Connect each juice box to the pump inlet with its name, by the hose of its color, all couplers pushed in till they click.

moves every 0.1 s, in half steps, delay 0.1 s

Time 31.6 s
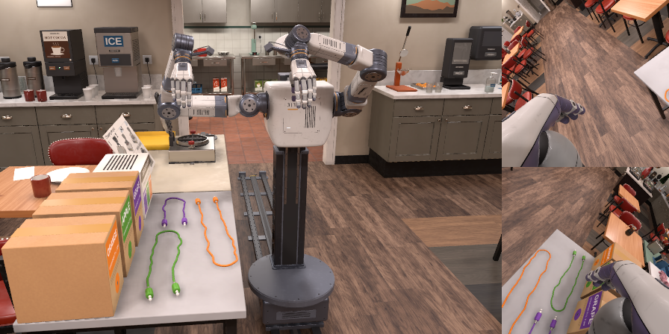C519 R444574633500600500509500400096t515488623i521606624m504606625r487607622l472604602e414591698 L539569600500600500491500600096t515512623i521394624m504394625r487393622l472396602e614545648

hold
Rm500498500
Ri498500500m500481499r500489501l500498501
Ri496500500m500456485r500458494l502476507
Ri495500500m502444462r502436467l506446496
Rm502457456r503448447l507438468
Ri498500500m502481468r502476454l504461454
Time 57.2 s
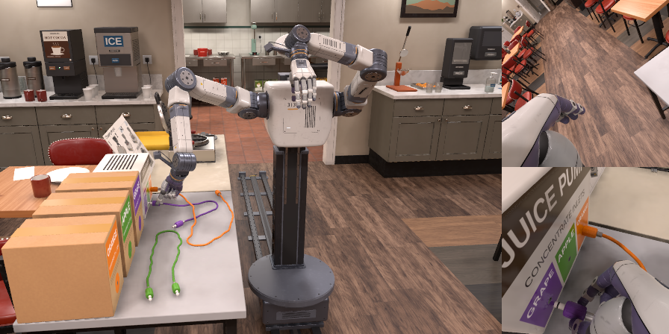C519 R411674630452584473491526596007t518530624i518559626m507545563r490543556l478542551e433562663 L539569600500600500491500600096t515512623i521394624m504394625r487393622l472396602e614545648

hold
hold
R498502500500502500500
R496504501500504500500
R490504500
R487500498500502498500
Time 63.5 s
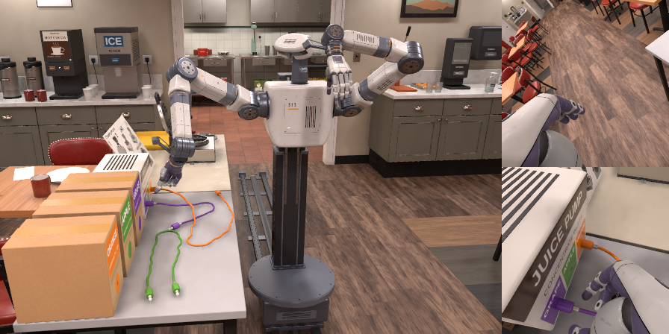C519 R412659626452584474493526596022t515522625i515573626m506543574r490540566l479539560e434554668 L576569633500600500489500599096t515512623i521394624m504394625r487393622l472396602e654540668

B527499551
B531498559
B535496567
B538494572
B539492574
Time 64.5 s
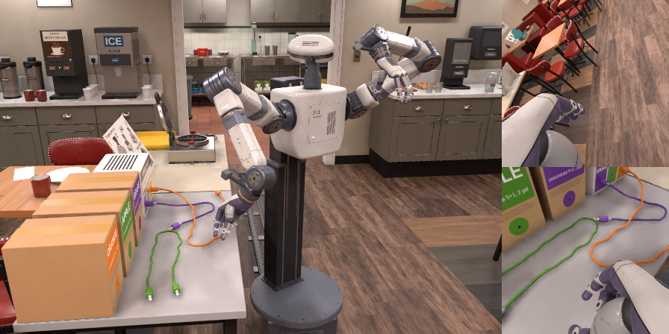C519 R481660535469584455449526582022t515522625i515573626m506543574r490540566l479539560e479554584 L623569617500600500444500583096t515512623i521394624m504394625r487393622l472396602e674540685

B515491533
B509495520
B503498508
hold
hold
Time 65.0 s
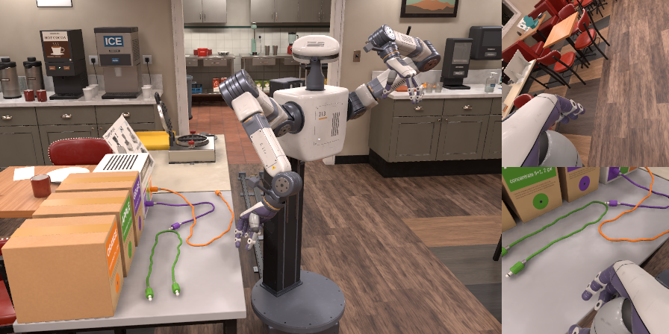C519 R495659522473584452442526577022t515522625i515573626m506543574r490540566l479539560e492554568 L630569617500600500437500577096t515512623i521394624m504394625r487393622l472396602e675540689

hold
hold
hold
hold
hold
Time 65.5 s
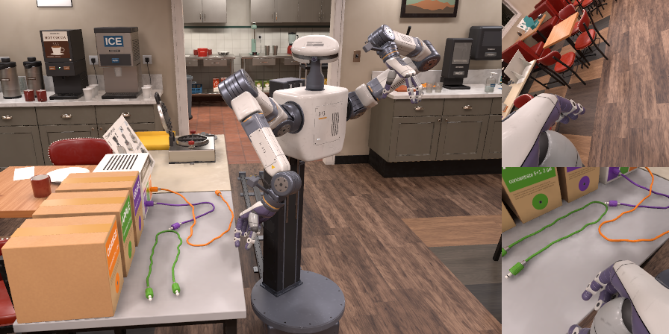C519 R495659522473584452442526577022t515522625i515573626m506543574r490540566l479539560e491554568 L630569617500600500437500577096t515512623i521394624m504394625r487393622l472396602e675540689

R484500524502498502500
R467500548
R449500571505496503500e472474532
R438500588507494505500e477466537
R434500597507494507500e483462538
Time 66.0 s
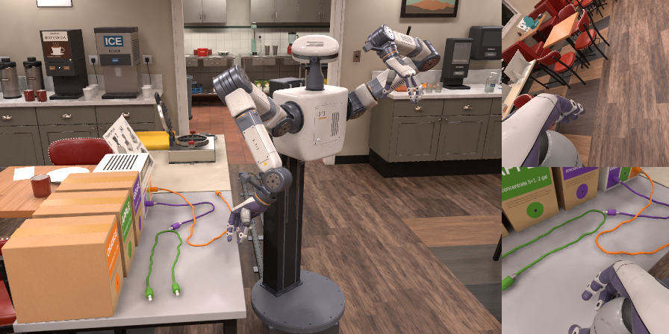C519 R487660533473584453440523576022t515522625i515573626m506543574r490540566l479539560e487551572 L629569617500600500437500577096t515512623i521394624m504394625r487393622l472396602e675540689

R434500597507494507500e487464537
R433500595507494507500e495464534
R433500595507494507500e500468531
R432500597507494507500e503472526
R432500597509494506500
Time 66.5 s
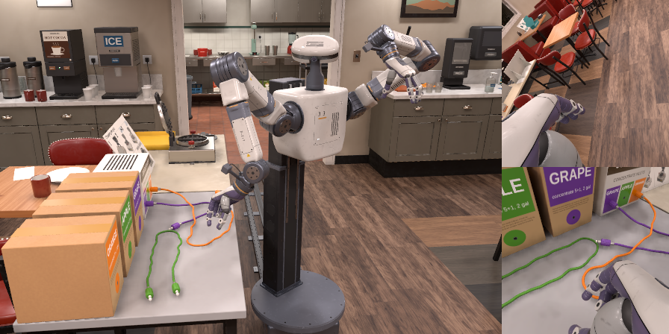C519 R470660558471585457434515574022t515522625i515573626m506543574r490540566l479539560e485542582 L629569617500600500437500577096t515512623i521394624m504394625r487393622l472396602e675540689

R434500597509496506500
R434500597508496509500
R434500597508494509500
R432500597507494507500
R432502597507494507500e472510512
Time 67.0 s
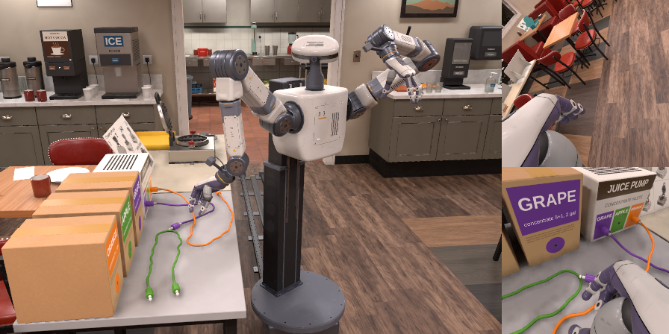C519 R452660583468586461429506571022t515522625i515573626m506543574r490540566l479539560e484538586 L629569617500600500437500577096t515512623i521394624m504394625r487393622l472396602e675540689

R437506592507494507500e462520512
R453522569505496505500
R471536540503498504500
R489530516
R496514503
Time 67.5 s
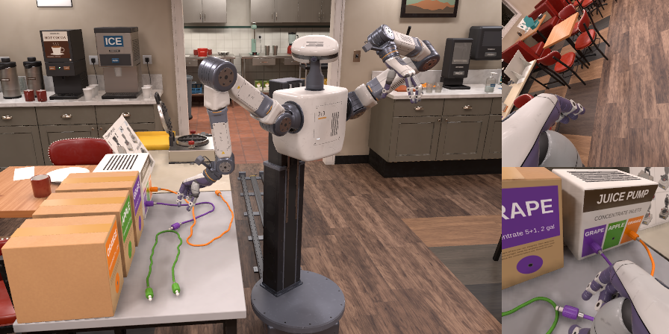C519 R440665601467587463427501568022t515522625i515573626m506543574r490540566l479539560e475545587 L629569617500600500437500577096t515512623i521394624m504394625r487393622l472396602e675540689

R500502500
hold
hold
hold
R480506500500496502500
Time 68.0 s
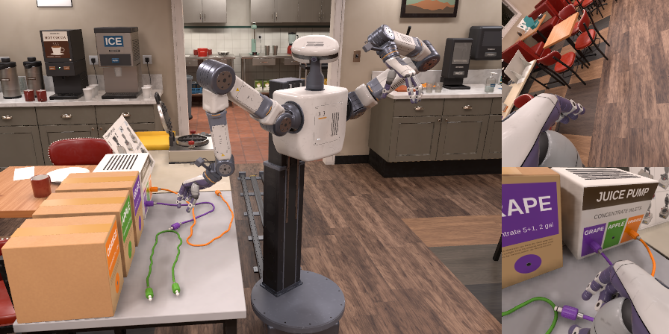C519 R440666601466587463427500568022t515522625i515573626m506543574r490540566l479539560e474547586 L629569617500600500437500577096t515512623i521394624m504394625r487393622l472396602e675540689

R462514502500490502500
R460524502500490500500
R472534502500492500500
R486538501
R496540499
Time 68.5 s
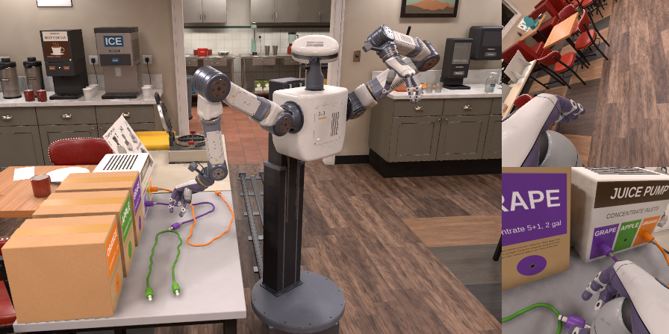C519 R433671601468586461422500563022t515522625i515573626m506543574r490540566l479539560e470553586 L629569617500600500437500577096t515512623i521394624m504394625r487393622l472396602e675540689

R500540498
R500540500
R500538502
R500534500
R500522500
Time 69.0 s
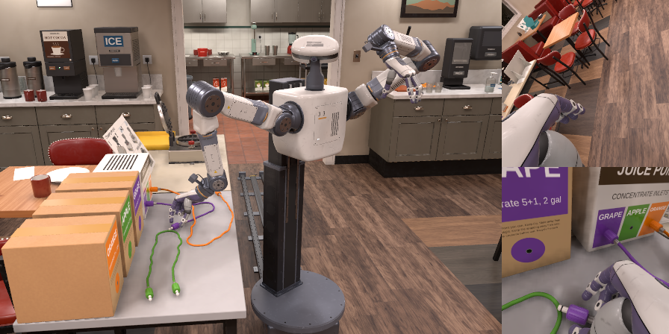C519 R433681601468586461422500563022t515522625i515573626m506543574r490540566l479539560e465564583 L629569617500600500437500577096t515512623i521394624m504394625r487393622l472396602e675540689

hold
hold
hold
Rt500505500i500494500
hold
Rt500505500i500493500
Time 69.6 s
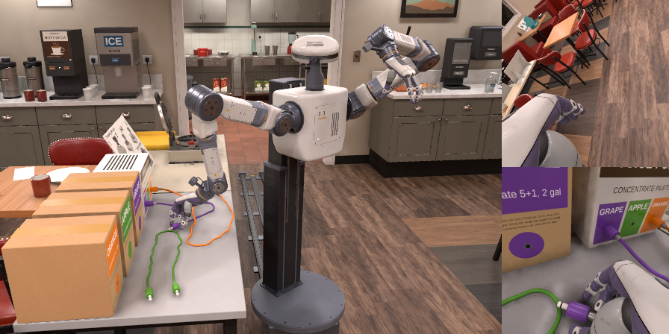C519 R433683601468586461422500563018t515524625i515571626m506543574r490540566l479539560e464567583 L629569617500600500437500577096t515512623i521394624m504394625r487393622l472396602e675540689

Rt500505500i500493500
Rt500505500i500493500
Rt500505500i500493500
Rt500505500
Rt501507498i502491497m500500499
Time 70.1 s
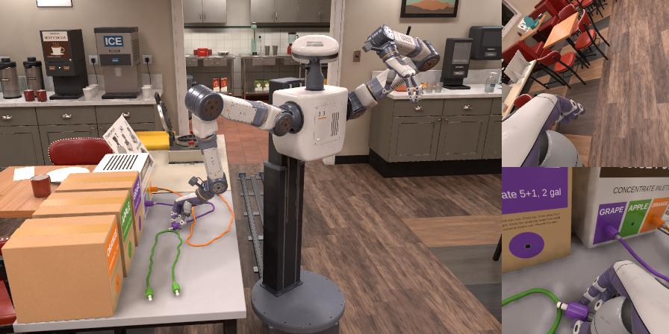C519 R433683601468586461422500563008t515530625i515562626m506543574r490540566l479539560e464567583 L629569617500600500437500577096t515512623i521394624m504394625r487393622l472396602e675540689

Rt502514495i503484494m500500497r500500497l500500498
Rt502520492i504479491l501500497
Rm500500497r500500497
Rt502522493i503481493m500500497r500500497l501501497
Rt502521493m500500497r500500497
